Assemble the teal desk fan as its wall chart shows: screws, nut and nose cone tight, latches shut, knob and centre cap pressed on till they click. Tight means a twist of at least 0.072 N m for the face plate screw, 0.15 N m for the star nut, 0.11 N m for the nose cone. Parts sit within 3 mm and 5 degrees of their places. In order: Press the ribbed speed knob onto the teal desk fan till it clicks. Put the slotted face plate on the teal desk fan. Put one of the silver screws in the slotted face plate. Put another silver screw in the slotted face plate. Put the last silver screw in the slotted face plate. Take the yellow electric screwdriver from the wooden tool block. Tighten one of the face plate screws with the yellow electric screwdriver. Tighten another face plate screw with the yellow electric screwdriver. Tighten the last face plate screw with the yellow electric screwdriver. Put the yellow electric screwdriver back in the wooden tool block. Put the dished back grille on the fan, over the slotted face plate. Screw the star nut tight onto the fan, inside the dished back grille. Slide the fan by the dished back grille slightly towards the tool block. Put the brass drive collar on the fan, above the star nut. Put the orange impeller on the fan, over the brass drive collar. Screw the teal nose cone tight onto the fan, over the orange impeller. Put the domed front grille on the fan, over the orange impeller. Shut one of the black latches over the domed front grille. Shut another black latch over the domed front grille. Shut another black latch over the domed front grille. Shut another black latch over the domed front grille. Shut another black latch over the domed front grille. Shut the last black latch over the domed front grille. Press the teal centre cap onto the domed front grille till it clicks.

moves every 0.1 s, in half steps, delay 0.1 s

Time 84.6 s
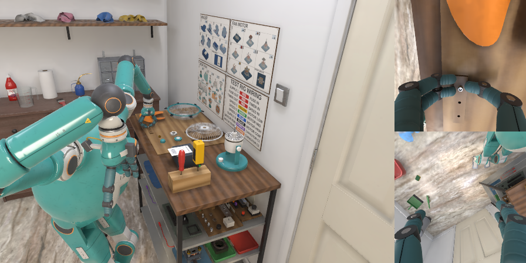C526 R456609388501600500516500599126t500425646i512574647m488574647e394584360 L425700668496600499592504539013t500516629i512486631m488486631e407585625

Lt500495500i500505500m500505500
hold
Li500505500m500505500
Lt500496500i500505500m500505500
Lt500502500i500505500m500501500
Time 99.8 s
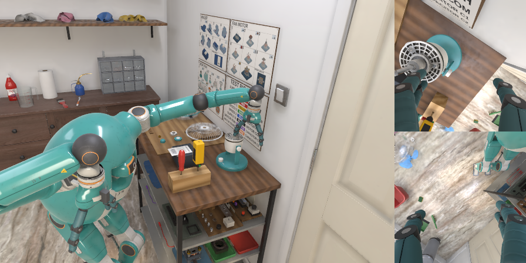C526 R437635384488599505536500593126t500425646i512574647m488574647e376606365 L566651549497600504579505439114t500566646i512435647m488435647e506617584

L426454468498460498500t500493499i500511499m500511499e470450534
L419452465498454500500t500495500i500511500m500511500e467450530
L417452463498454500500t500495500i500512500m500512500e471456524
L415460462498454500500t500494500i500513500m500513500e476468519
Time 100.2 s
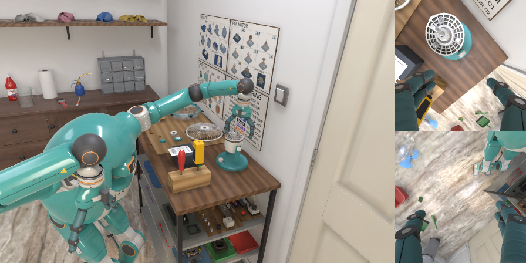C526 R437635384488599505536500593126t500425646i512574647m488574647e376606365 L550641543497600502593503464092t500558646i512448646m488448646e500607591

L413464462498454498500t500492500i500511500m500511500e480480518
L409474460500454498500t500491500i500505500m500505500e484486514
L407482459500452500500t500491500i500504500m500503500
L407494459498452500500t500491500i500502500m500502500
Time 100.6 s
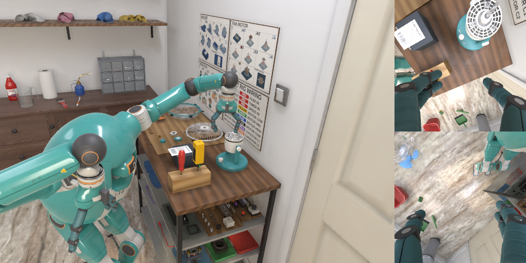C526 R437635384488599505536500593126t500425646i512574647m488574647e376606365 L530635534499600501600501498073t500549646i512459646m488459646e496604594

L411498458498456500500t500499500i500504500m500504500
L417502463500460500500t500490499i500511499m500511499
L430504466500466500500t500498500i500502500m500502500
L444510472498474500500t500487498i500507499m500507499
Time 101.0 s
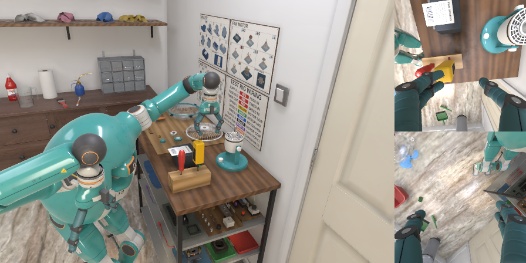C526 R437635384488599505536500593126t500425646i512574647m488574647e376606365 L512635527500600501596500529058t500541645i512466646m488466646e495601594

L457512481498482500500t500501500i500494500m500495500
L477508491
Li500494501m500494501
L500502500500500502500
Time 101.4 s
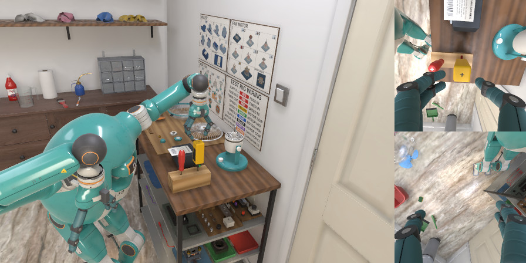C526 R436635384488599505536500593126t500425646i512574647m488574647e376606365 L505637523500600500592500539059t500539645i512462646m488463646e495601594

hold
L502506502500498500500
L506524503500488500500
L508548503500482500500
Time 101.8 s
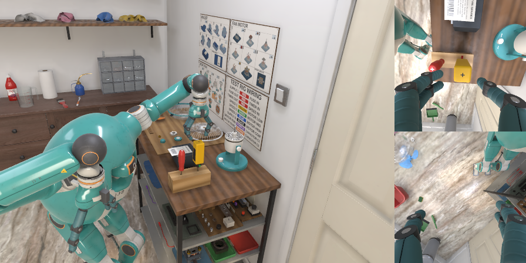C526 R437635384488599505536500593126t500425646i512574647m488574647e376606365 L505638523500600500591500541062t500540645i512461647m488461647e495602594

L506568503500486500500
L500578502e496516517
L498576502
L500568500
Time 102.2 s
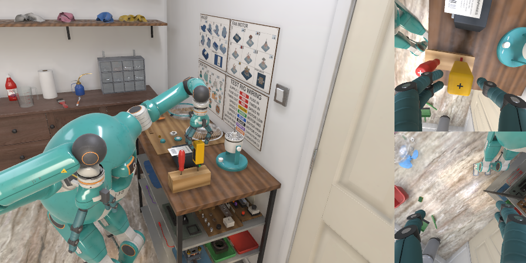C526 R437635384488599505536500593126t500425646i512574647m488574647e376605365 L506652524499600500588500548062t500540645i512461647m488461647e495605597

L500558500
L500544500
L500524500
hold
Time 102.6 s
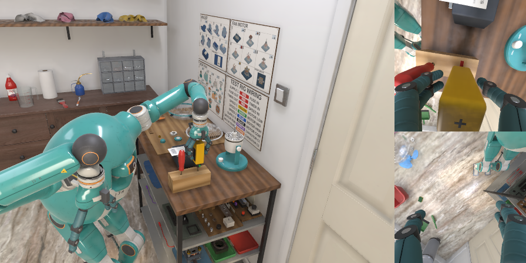C526 R437635384488599505536500593126t500425646i512574647m488574647e376606365 L506664524499600500588500548062t500540645i512461647m488461647e495608597

L500500500
hold
Lt500495500i500505500m500505500
hold
Lt500495500i500505500m500505500
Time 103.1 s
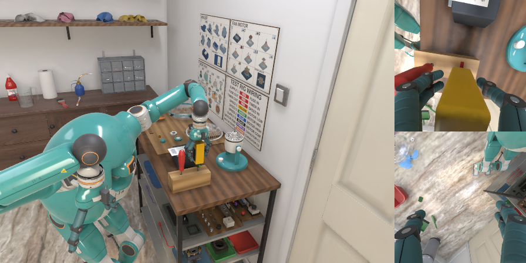C526 R437635384488599505536500593126t500425646i512574647m488574647e376606365 L506664524499600500588500548056t500537645i512464647m488464647e495608598

Lt500495500i500505500m500505500
Lt500495500i500505500m500505500
Lt500495500i500505500m500505500
Lt500495500i500505500m500506500
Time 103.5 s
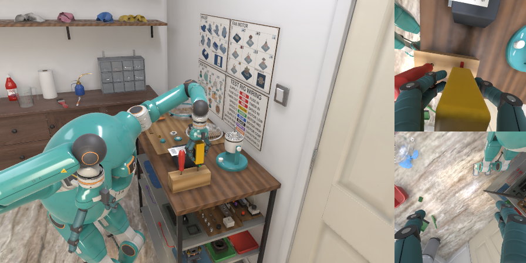C526 R437635384488599505536500593126t500425646i512574647m488574647e376606365 L506664524499600500588500548045t500532645i512469647m488469647e495608598

Lt500495500i500506500m500506500
Lt500495500i500506500m500506500
Lt500501500i500506500m500500499
Lt500498499i500501499m500502499
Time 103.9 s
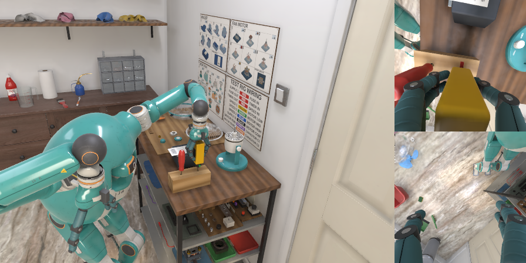C526 R437635384488599505536500593126t500425646i512574647m488574647e376606365 L506664524499600500588500548039t500529646i512474647m488472647e495608598

Lt500486496i500509497m500511497
Lt500475492i500516495m500519495
Lt500469488i500522493m500524493
Lt500471488i500522492m500524492
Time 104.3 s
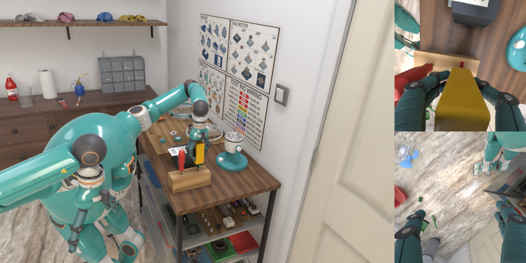C526 R437635384488599505536500593126t500425646i512574647m488574647e376606365 L506664524499600500588500548036t500527645i512475646m488473647e495608598

Lt500471488
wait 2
L500470500
L500438500
L500410498
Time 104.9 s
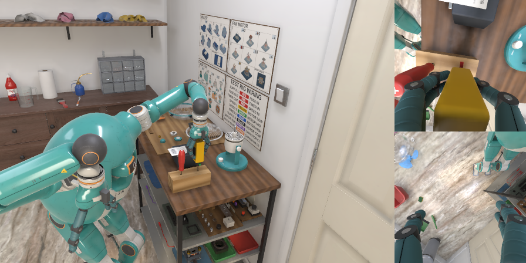C526 R437635384488599505536500593126t500425646i512574647m488574647e376606365 L506658524499600500588500548036t500527645i512475646m488473647e495607597

L502398500
L511396507e495468489
L524404517
L548428535
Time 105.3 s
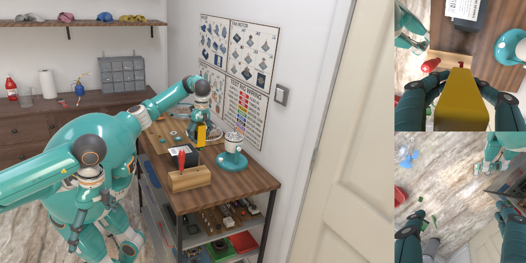C526 R437635383488599505536500593126t500425646i512574647m488574647e376606365 L508637525500600500588500548036t500527645i512475646m488473647e494601595

L571450552
L584464563
L586468562
L584468561
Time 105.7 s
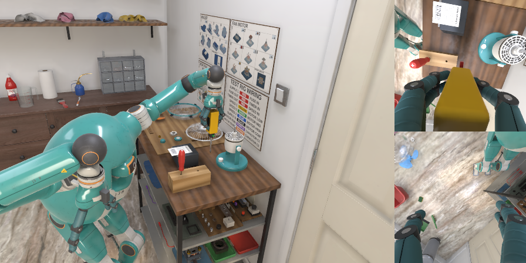C526 R437635384488599505536500593126t500425646i512574647m488574647e376606365 L525628537499600500588501548036t500527645i512475646m488473647e493602597

L584468563e497482492
L584468563e492466487
L584466561e497464478
L579468557e504466469
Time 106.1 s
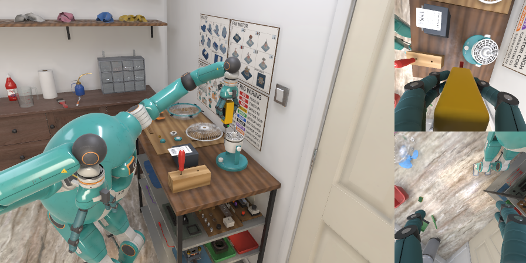C526 R437635384488599505536500593126t500425646i512574647m488574647e376606365 L543621551499600499588502548036t500527645i512475646m488473647e493597594

L577472555e510470463
L568480548e513478460
L555490540e516488464
L537506528e512498480
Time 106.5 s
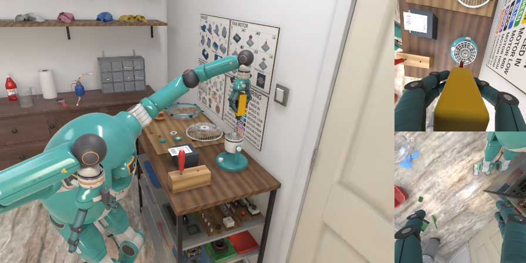C526 R437635384488599505536500593126t500425646i512574647m488574647e376606365 L557617561499600499588502548036t500527645i512475646m488473647e495592586

L522516516
L511514507
L504504502502500498500
hold
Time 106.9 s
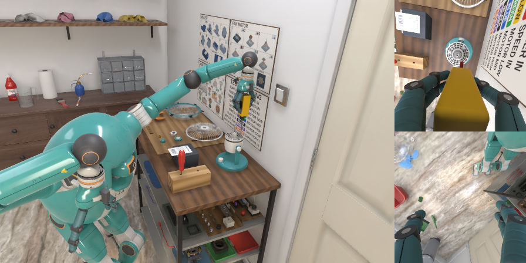C526 R437635384488599505536500593126t500425646i512574647m488574647e376605365 L560619563500600500588500548036t500527645i512475646m488473647e496593585

hold
L496504500
L494508503
L494506503498500500500
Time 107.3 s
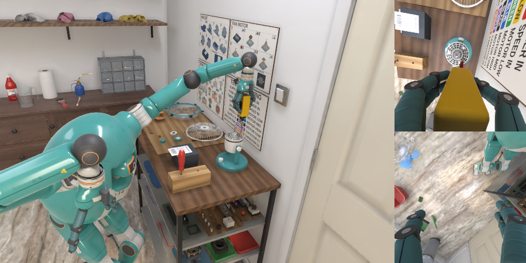C526 R437635384488599505536500593126t500425646i512574647m488574647e376605365 L560620563500600500588500548036t500527645i512475646m488473647e496593587

hold
hold
hold
L502500500
L502502500500500502500
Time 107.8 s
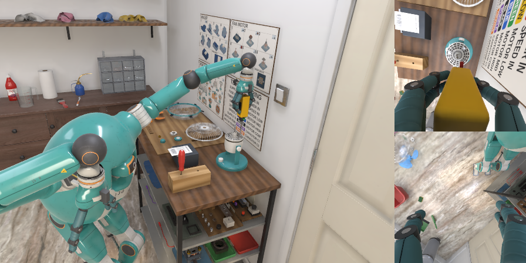C526 R437635384488599505536500593126t500425646i512574647m488574647e376605365 L559621564500600499588500548036t500527645i512475646m488473647e496594587

L502504500
L500506498
L500506500
L500504500
